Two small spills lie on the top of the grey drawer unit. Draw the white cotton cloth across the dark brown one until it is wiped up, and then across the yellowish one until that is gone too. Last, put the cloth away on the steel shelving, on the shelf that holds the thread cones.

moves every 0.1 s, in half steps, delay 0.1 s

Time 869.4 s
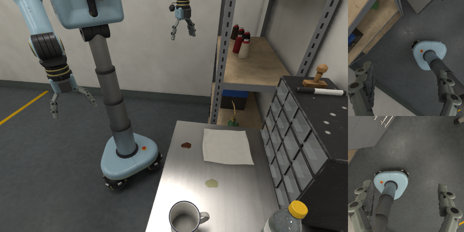C538 R409591383500600499416499445104e368561446 L511565508500600500417500444104e516448561

hold
L504496498494500500500
L508490494485500500500
L514486488477498496500
L517482482470498495500
L516482470470498495500
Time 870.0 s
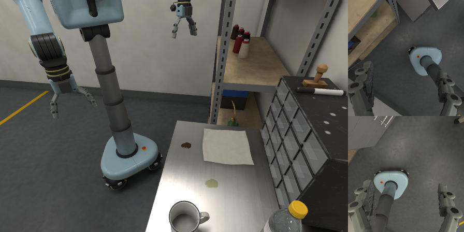C538 R410591383500600500416499445104e368561446 L514562506502599485417493444104e518465583

L516486461470498495500
L517488463475498493500e487668557
L510492466482498494500e477710538
R499498503 L506494472487498495500
L504498472490498496500
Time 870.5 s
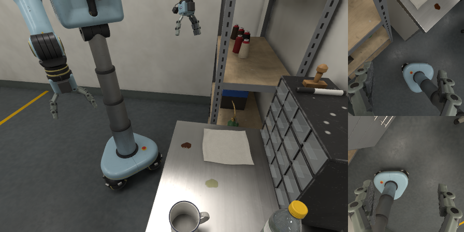C538 R409591383500600500416499445104e368561446 L517559497505594466417485446104e515506596

L505494470490498496500
L508492451487498495500
L513490432484496493500
L514490412484494492500
L513488400485494489500
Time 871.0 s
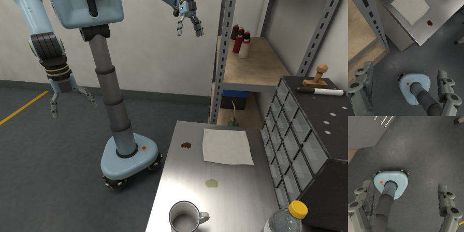C538 R409591384499600499416499445104e368561446 L519557483511589456418483446104e506541579

L511484390487494488500
L511482385487492488500
L514482386491492489500
L517484389493492488500
L524482391495492487500
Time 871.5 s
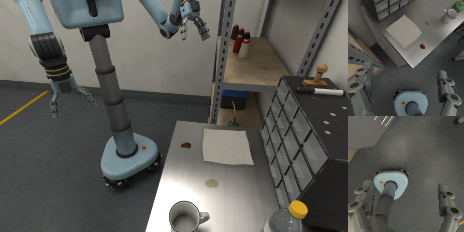C538 R409591383500600499416499445104e368561446 L523553453520583448419484443104e488560536

R500500500 L533482391496492484500
L541480395498490484500
L544480396497490482500
L547480399497490482500
L546482401499490481500
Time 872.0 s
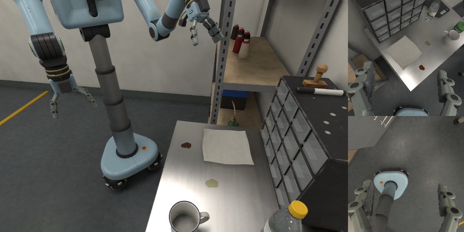C538 R409591383500600499416499445104e368561446 L533549425534579449422493438104e479552508

L539482417499492483500
L529486434499494487500
L518490465497496493500
hold
L503498501498498496500
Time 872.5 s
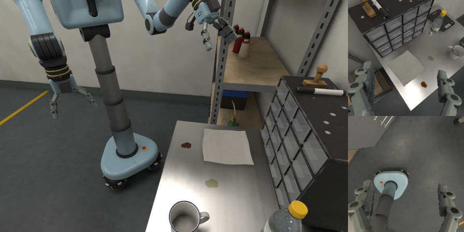C538 R409591383500600499416499445104e368561446 L539546411543575450424500435104e477544497

hold
L500500500
hold
R500502500
R501506502e500508500 Le504504498
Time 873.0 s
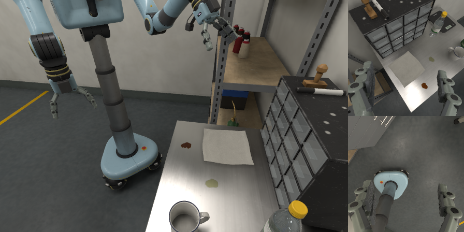C538 R409591383500600500416499445104e368561446 L539546411544575450425500434104e477544497

R501512502e500514500 Le505508496
R498516501e500520500 Le507510495
R500520500e500522500 L500496500e506510493
R500526500e500528500 Le507514491
R500532500e500534500 Le507516491
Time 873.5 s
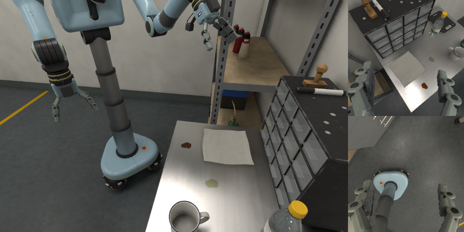C538 R410597383500600499416499445104e368566446 L539546411544575450425500434104e478547495

R498534501e500538500 Le509518490
R498538501e500540500 Le508518488
R498540501e500542500 Le510520487
R501542502e500544500 Le510518487
R501544502e500544500 Le510518487
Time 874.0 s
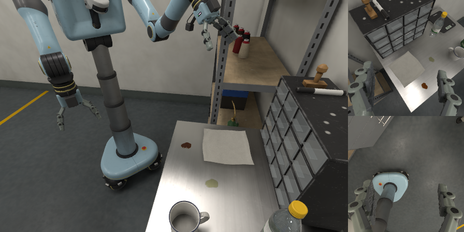C538 R409607383500600500416499445104e368577446 L539546411544575450425500434104e480552492

R500544500e500544500 Le510518487
R498546501e498544501 Le510518487
R500544500e498544501 Le510516487
R500542500e500544500 Le510516487
R500540500e500544500 Le510516487
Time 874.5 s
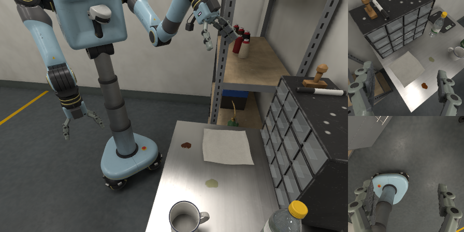C538 R409619383500600500416499445104e368588446 L539546411544575450425501434104e482557489

R500538500e500544500 Le510516487
R500536500e500540500 L499500503e509514490
R499532503e500534500 Le507512491
R499528503e500528500 Le506508493
R499524503e500524500 Le504508494
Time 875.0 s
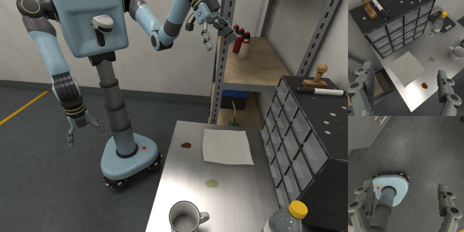C538 R409628383500600500416499445104e368598446 L539546411544575450425501434104e484560486

R500518500e500518500
R500512500e500512500 L500500500
R500506500e500506500
hold
hold
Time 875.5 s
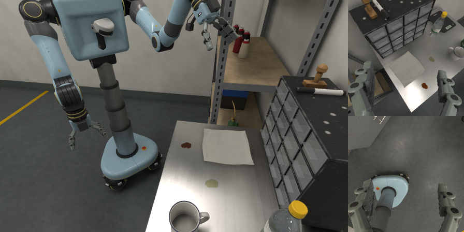C538 R409631383500600499416499445104e368601446 L540546411544575450425501434104e485561486

hold
R498502501 L498502501
R499508503e500510500 L498508501e500508500
R499516503e500518500 L498516501e502518499
R501526502e500528500 L500526500e502526499
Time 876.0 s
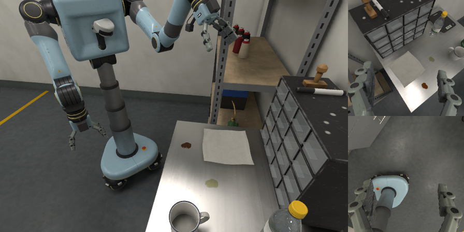C538 R409633383500600500416499445104e368603446 L539548411544575450425501434104e485563486

R500532500e500534500 L500532500e502534499
R500542500e500540500 L501540502e502542499
R500548500e498544501 L499548503e501548502
R500554500e499546503 L500552500e501550502
R498554501e498546501 L500550500e500548500
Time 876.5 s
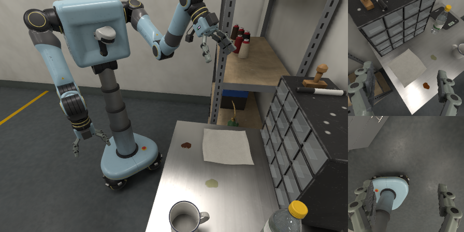C538 R409644383500600500416499445104e368613446 L539559411544575450425501434104e485574486

R499550503e498546501 L500544500e502544499
R499546503501500502500e500544500 L498540501e502542499
R499548503e500544500 L498540501501500502500e501542497
R499546503503500501500e499544498 L498540501e503542497
R497548503e497546499 L500542500e504546498
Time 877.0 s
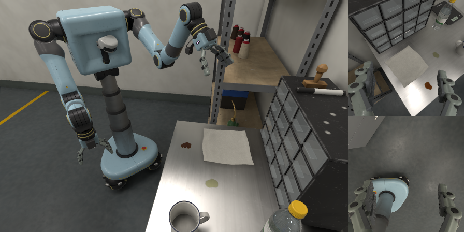C538 R409658384499600501416499445104e368625447 L539571411543575451425500434104e485586485

R497552503e498546501 L501544502e502548499
R497552503501500502500e498546501 L501542502e502548499
R499548503e500546500 L500540500e501546497
R499552503503500501500e500546500 L500542500e501548497
R497552503e500546500 L498544501e501548497
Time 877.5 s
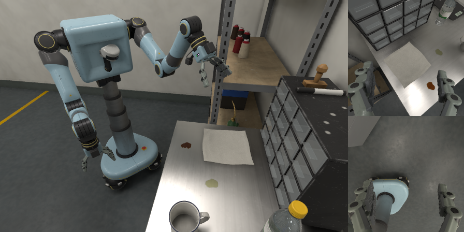C538 R409671384498600502416499445104e368637447 L540582411543575451425500434104e486598484

R497550503503500501500e500546500 L498542501e501546497
R497548503e500546500 L500540500e502544495
R498554505503500501500e500548500 L500542500e503546497
R498554505e500548500 L500542500e503548497
R498556505503500501500e501548502 L500542500e503548497
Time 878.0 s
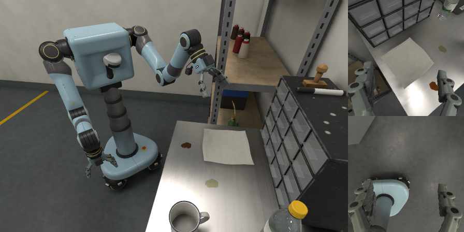C538 R408685385497600504416500445104e368649447 L540594411543575451425500434104e486610484

R497554503503500501500e500548500 L500538500e502546495
R495560504503500503500e500548500 L499544503e503550497
R496558506e501548502 L498546501e503550497
R496556506503500501500e499548503 L500544500e503548497
R496552506503500501500e500548500 L500538500e504546494
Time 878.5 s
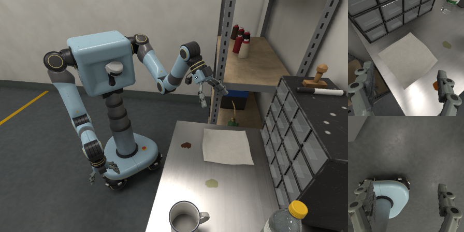C538 R407700386495600507416499445104e367662447 L540605411543575450425500434104e487623482

R496556506503500503500e500548500 L499540503e504548494
R496558506503500503500e501550502 L498542501e502550495
R496558506503500503500e501550502 L500540500e504548494
R494560507e499550503 L500540500e504548494
R497556508503500501500e499548503 L499538503e504546494
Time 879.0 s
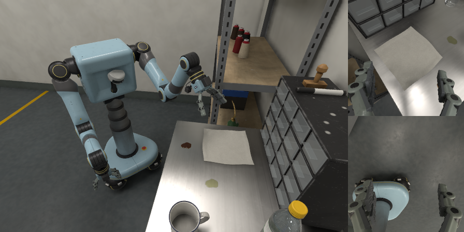C538 R406715388493599510416499445104e367674447 L540616411543575451425500434104e488635481

R497548508503500501500e500546500 L499532503e505544491
R498536505503500501500e501544497 L498524501e507536491
R497526503503500501500e501530497 L500514500e503524492
hold
L499498503497500499500
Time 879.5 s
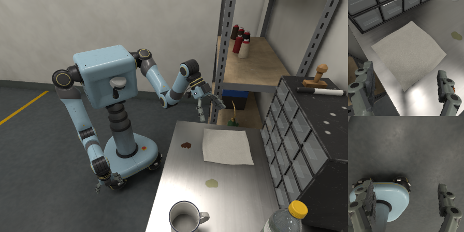C538 R406724389492599512416499445104e367683447 L539621411543575450425500434104e489642479

hold
L500504500500500500500
hold
hold
E493489
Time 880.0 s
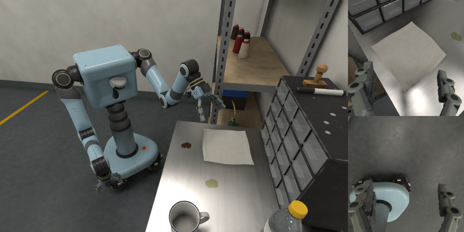C538 R406724389492599512416500445104e367683447 L539621411544575450425500434104e489643479

E478463
E458428
E439396
E426374
E423368
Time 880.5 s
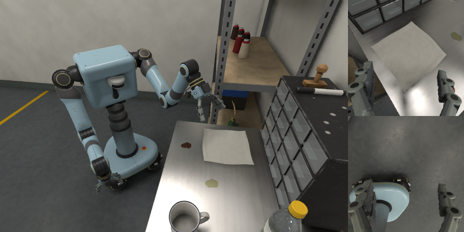C538 R406724389492599512416499445104e367683447 L539621411544575450425500434104e489643479

E429379
E445406
E466443
hold
hold
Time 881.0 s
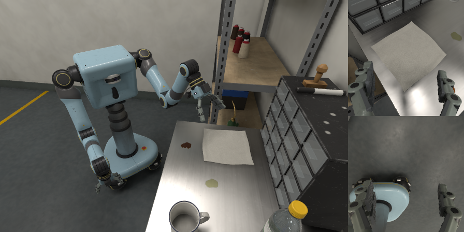C538 R406724389492599512416499445104e367683447 L539621411544575450425500434104e489643479

hold
hold
hold
hold
L510520488507502504500
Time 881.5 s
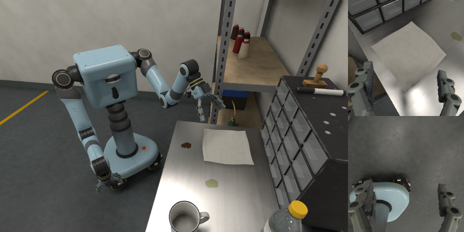C538 R406724389492599512416500445104e367683447 L539621411544575450425500434104e489643479

L520542472515506507500
L529560462521510509500
L533566460521512509500
L530566463521510509500
L527562467516508508500
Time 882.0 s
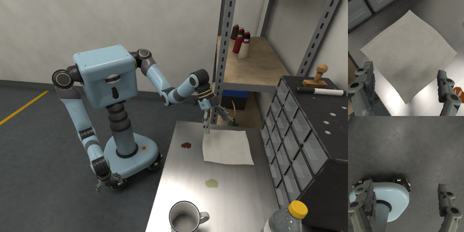C538 R406724389492599512416499445104e367683447 L546636402534586461420505441104e492635478

L515550479509506505500
L508542491504502501500
L503536497
L500532497500500500488
L499518502
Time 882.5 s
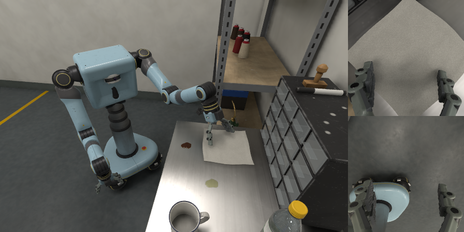C538 R406724389492599512416500445104e367683447 L549647399531588464418506443102e493635478

L497506503500500500490
L499506502500500500490
L499506502502500501490
R500500500 L497504503502500501490
L497504503502500501490
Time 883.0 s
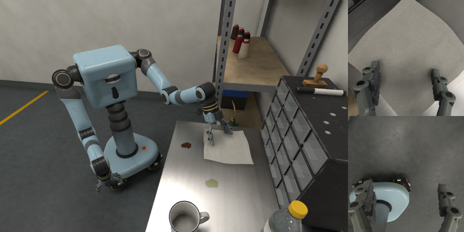C538 R406724389492599512416500445104e367683447 L548646399531588464418506443083e492635478

L499506502499500502490
L499506502499500502490
L499508502500500503490
L498508499500500503490
L497510497500500503490
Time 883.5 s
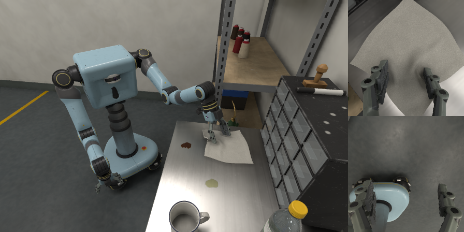C538 R406724389492599512416500445104e367683447 L548646400531588464418506443060e492635478

L498510499500500503490
L498510499500500503490
L498512499499500502490
hold
hold
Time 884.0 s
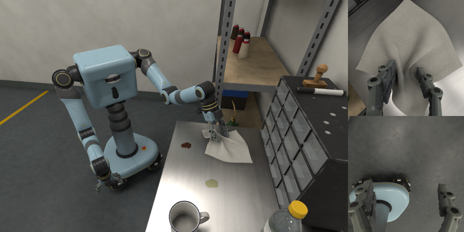C538 R406724389492599512416500445104e367683447 L548646400532588464418507443041e492635478

L498512499
L498512499499500504490
L498512499499500504490
L498512499500500503490
hold
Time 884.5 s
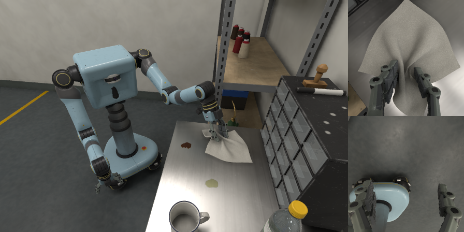C538 R406724389492599512416499445104e367683447 L548645400532588464418507443026e492635478

L497512497500500503497
hold
L498512499500500503490
L498512499500500503490
L498512499500500503490
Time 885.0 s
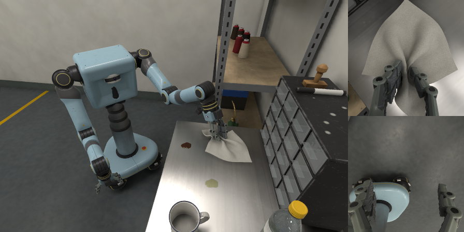C538 R406724389492599512416500445104e367683447 L548645400532588465418507443015e492635477

hold
hold
hold
L498514499499500502495
L498512499499500502495
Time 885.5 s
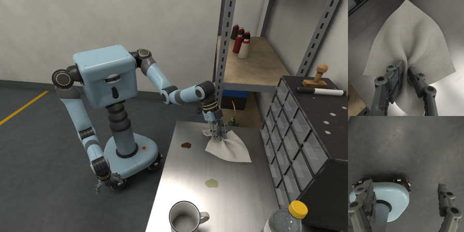C538 R406724389492599512416500445104e367683447 L548645400532588465418507443009e492635478

L498512499500500503495
hold
hold
L477508497499504502500
L455504495497510503500
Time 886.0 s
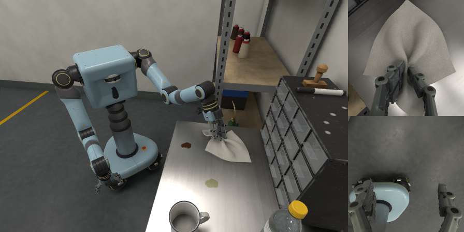C538 R406724389492599512416499445104e367683447 L547645400531588464418506444008e492636477

L448504494499514504500
L455504495500516503500
L458504494500518503500
L460504496500520503500
L461504497500520503500
